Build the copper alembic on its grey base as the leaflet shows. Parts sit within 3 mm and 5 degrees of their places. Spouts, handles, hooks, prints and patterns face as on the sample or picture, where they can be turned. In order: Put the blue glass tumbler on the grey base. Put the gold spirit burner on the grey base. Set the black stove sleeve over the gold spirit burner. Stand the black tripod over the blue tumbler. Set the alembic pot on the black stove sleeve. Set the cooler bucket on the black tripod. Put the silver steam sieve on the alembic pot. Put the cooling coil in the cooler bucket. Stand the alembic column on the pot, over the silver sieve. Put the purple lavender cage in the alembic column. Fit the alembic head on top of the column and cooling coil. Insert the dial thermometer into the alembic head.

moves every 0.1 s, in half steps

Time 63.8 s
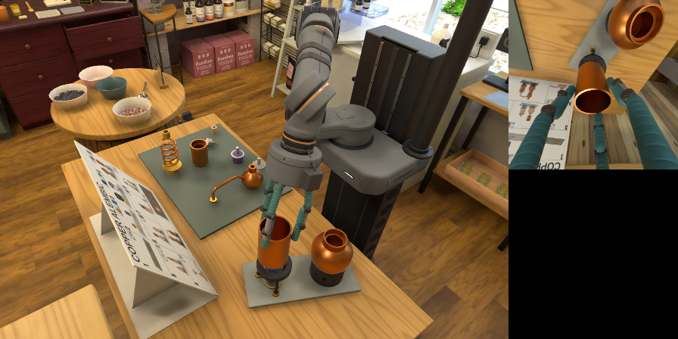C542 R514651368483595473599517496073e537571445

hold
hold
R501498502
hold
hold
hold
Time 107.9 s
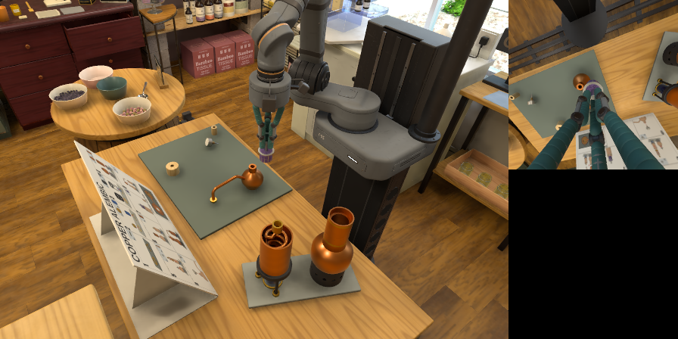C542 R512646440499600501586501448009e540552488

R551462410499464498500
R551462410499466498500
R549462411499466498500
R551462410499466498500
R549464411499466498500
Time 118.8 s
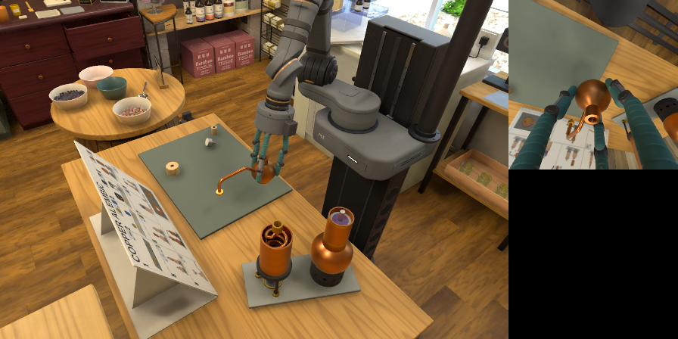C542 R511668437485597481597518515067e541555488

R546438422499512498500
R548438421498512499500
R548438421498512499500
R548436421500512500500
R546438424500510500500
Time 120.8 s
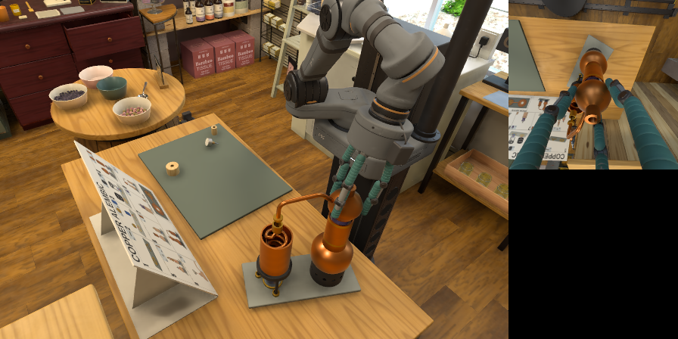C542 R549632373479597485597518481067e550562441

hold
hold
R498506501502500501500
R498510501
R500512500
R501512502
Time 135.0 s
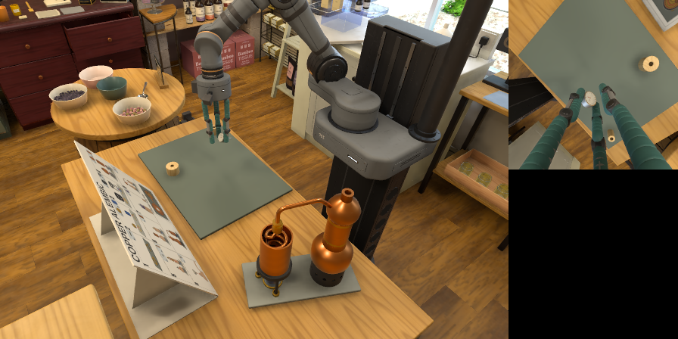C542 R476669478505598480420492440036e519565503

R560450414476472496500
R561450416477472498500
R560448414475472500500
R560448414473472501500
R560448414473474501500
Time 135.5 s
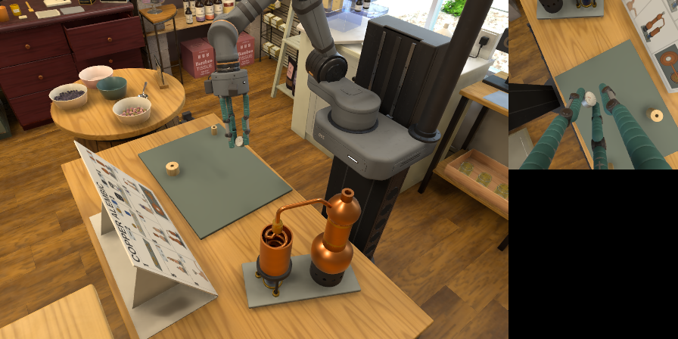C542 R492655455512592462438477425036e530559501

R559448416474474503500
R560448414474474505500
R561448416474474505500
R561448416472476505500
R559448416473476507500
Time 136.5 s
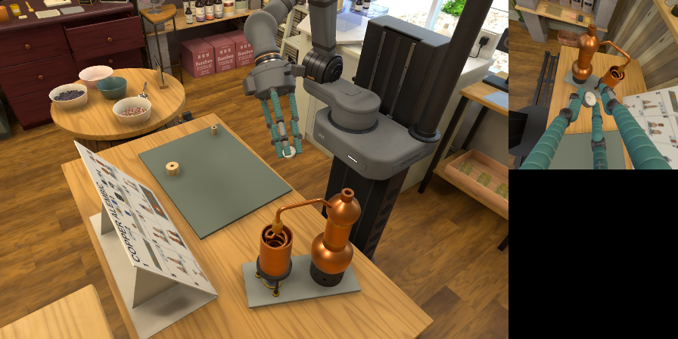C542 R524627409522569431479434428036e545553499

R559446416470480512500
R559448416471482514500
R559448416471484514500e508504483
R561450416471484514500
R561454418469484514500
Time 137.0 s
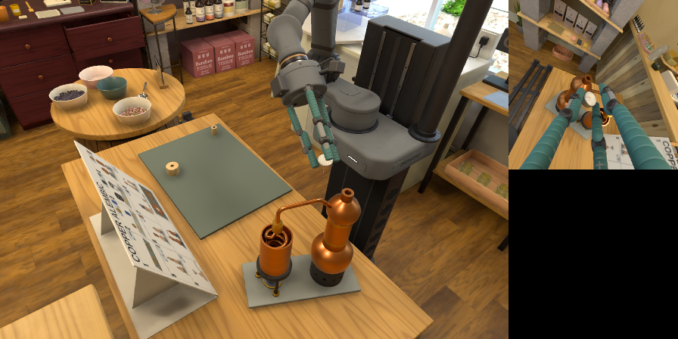C542 R540614387527552419501416446036e547553495

R555460419469486516500
R544474433474490513500
R532490455482494509500
R516500475489498505500
hold
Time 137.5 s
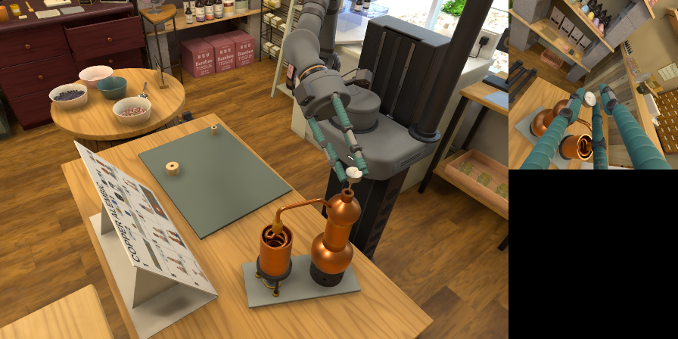C542 R549609374529541413512409461036e547555488

R499502498
hold
hold
hold
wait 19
R500504500504500501500
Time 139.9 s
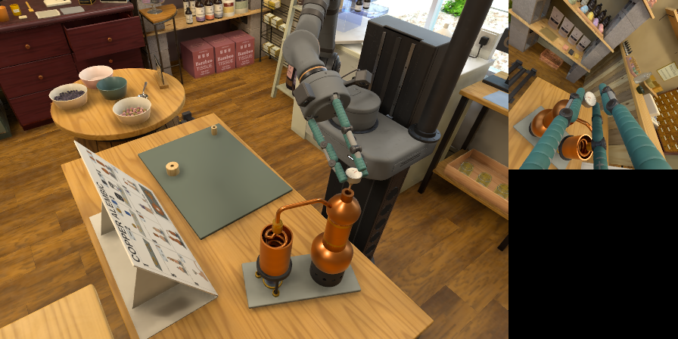C542 R549610374528541413512409461036e547555488

R500510500509502502500
R499512498
R499514498
R500518500
R500518500
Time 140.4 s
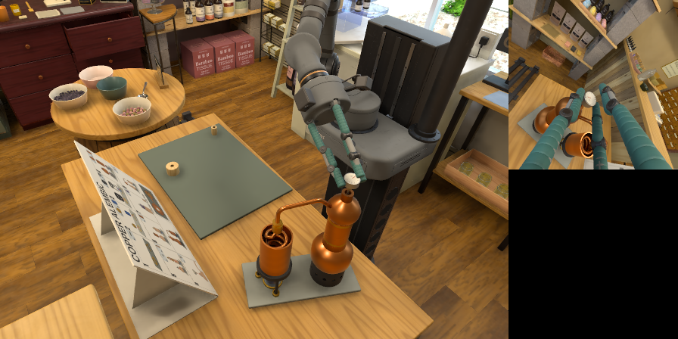C542 R549614373527544415512410457036e547555487

R500520500
R500520500e492500494
R500520500
R498518501
R501512502
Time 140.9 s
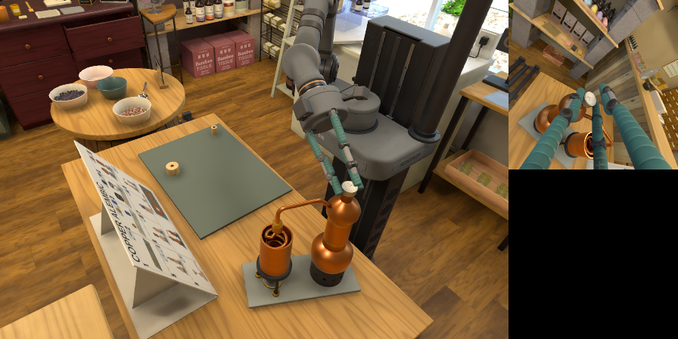C542 R549619373527544415512410457036e546556484

hold
hold
hold
hold
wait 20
R500500500500500500520
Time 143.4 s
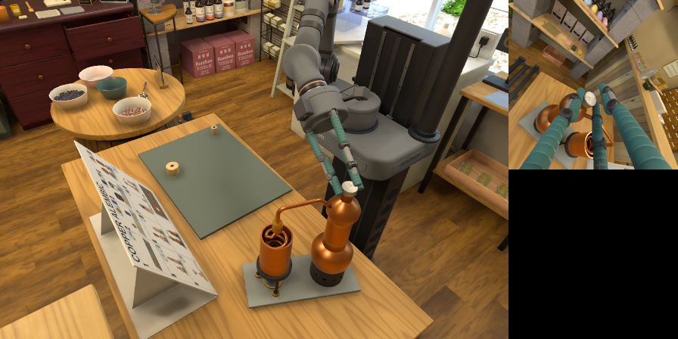C542 R549619374527544415512410457036e546556484

hold
hold
hold
hold
hold
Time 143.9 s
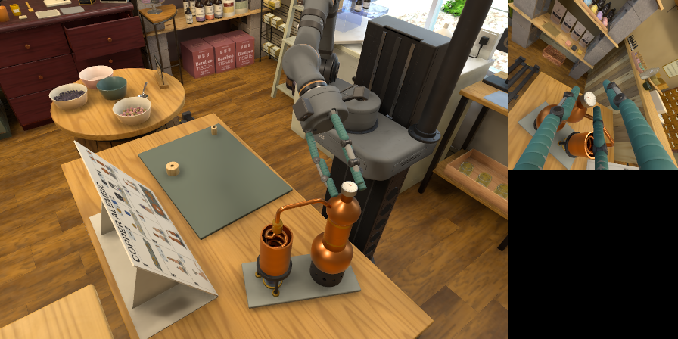C542 R549619374527544415512410457056e546556484

R499498504
R494492516
R490482532
R485472547
R486464555
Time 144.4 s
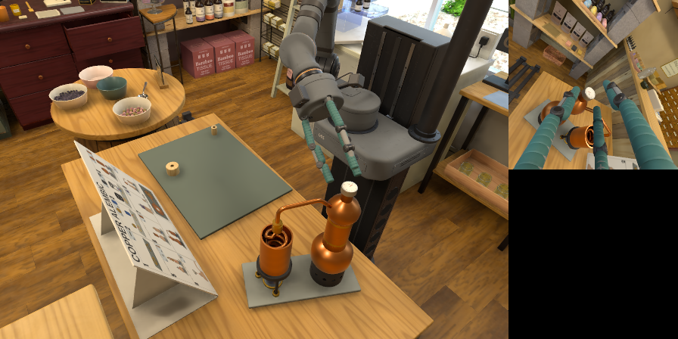C542 R547614381527544414512410458056e547554491

R490458558
R495460551
R495470536
R495482520
R498494507
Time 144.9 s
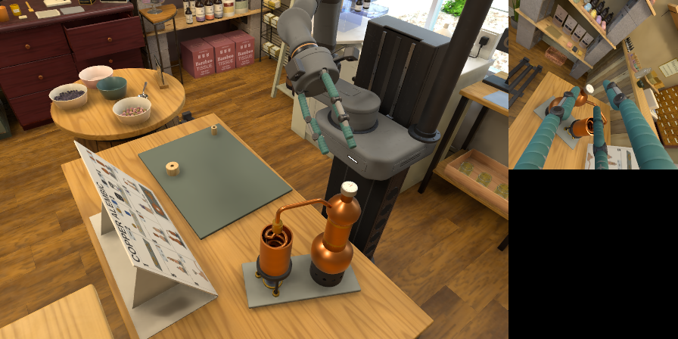C542 R545606392527544414512410457056e552552503

hold
hold
hold
hold
hold
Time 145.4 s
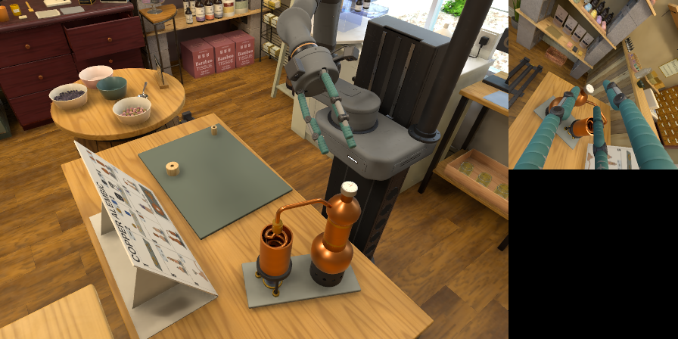C542 R545606392527544415512410457056e552552503

hold
hold
hold
hold
hold
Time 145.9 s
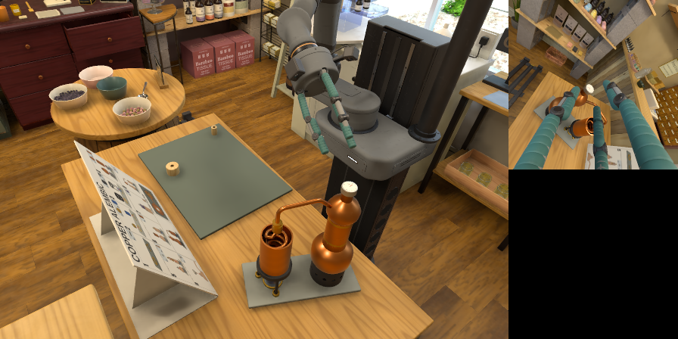C542 R545606392527544415512410457056e552552503

done
